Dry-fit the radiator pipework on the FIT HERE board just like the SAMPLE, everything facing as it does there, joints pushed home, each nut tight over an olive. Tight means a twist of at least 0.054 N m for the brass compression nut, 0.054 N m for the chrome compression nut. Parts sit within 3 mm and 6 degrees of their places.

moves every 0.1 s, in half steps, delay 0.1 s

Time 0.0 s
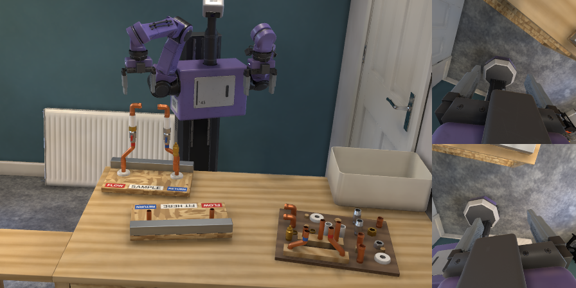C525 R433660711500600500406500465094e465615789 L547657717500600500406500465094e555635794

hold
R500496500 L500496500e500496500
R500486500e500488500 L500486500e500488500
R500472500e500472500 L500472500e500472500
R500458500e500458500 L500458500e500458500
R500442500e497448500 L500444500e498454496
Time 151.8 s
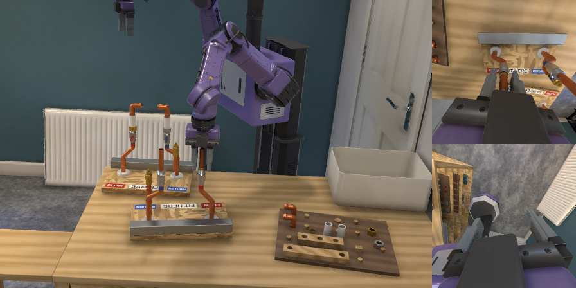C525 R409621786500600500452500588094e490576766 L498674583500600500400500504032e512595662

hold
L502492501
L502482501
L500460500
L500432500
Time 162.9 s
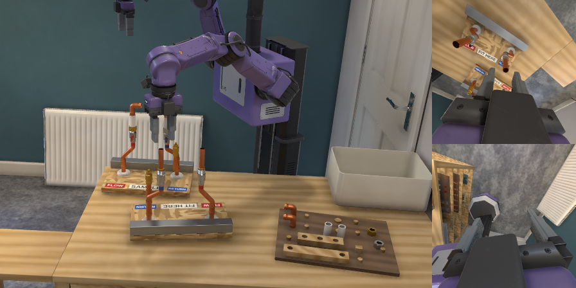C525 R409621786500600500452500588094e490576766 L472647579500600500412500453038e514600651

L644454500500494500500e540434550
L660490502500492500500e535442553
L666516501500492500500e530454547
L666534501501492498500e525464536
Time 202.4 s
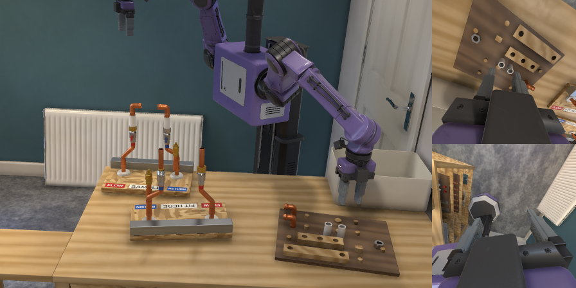C525 R409621786500600500452500588094e490575766 L607688566499600501403500475038e558600624

L613606482497472498500
L587586487497482498500
L556558492
L528530496
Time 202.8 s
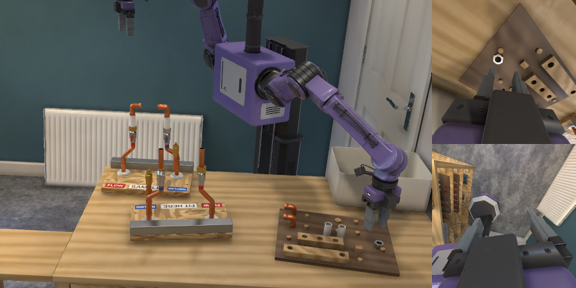C525 R409620785500600500452500588094e490575766 L628707563500600501410500457038e575616616

hold
hold
hold
hold
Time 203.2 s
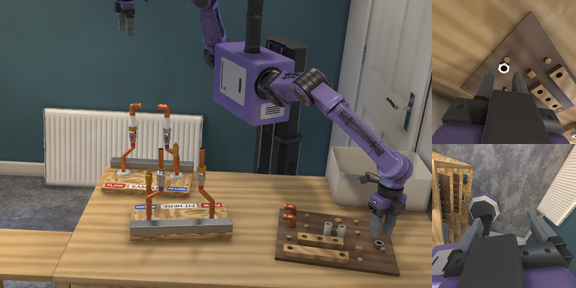C525 R409621786500600500452500588094e490575766 L630709563500600500410500457038e576617616

hold
hold
L501500498
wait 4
L500512500
L500526500
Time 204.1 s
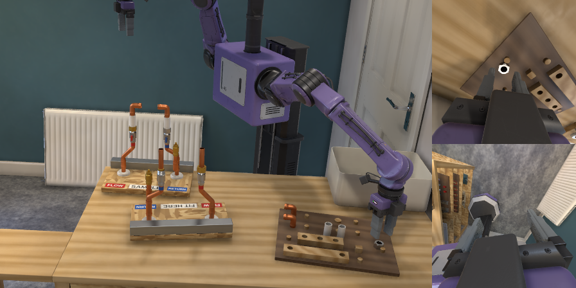C525 R409621786500600500452500588094e490575766 L630709563500600500410500457038e577617616

L500544500
L500552500
L500546500
L500534500
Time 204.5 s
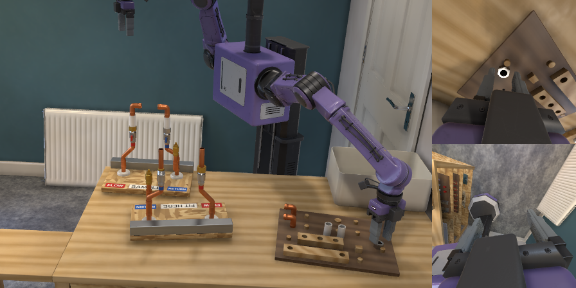C525 R409621786500600500452500588094e490575766 L630716562500600500410500457038e579621615

L500518500
hold
hold
hold
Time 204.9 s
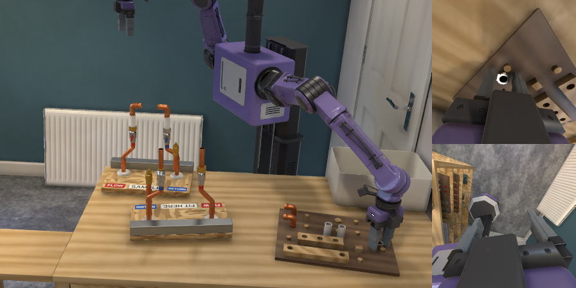C525 R409621786500600500452500588094e490575766 L630719562500600500410500457038e579623614

L500500503500500500462
hold
hold
hold
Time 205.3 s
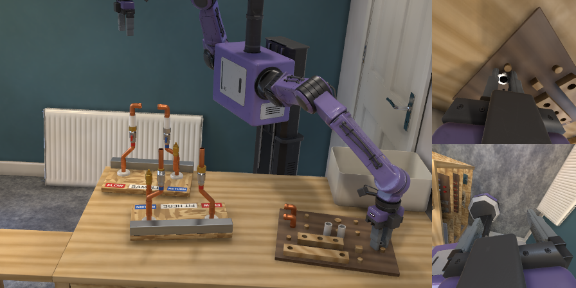C525 R409621786500600500452500588094e490575766 L630720563500600500410500457024e579623615

L500498500
L500488500
L498472499
L494442501500498500500
L484412501500496500500e465456507
